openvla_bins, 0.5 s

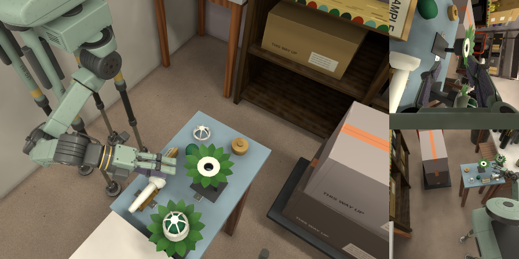R -81 113 788, 90 25 36, 44 -48 -76, 56. Base. Camera 1669, -1 -59 -81

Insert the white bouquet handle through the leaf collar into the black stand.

117 122 135 133 107 196 149 128 128 128
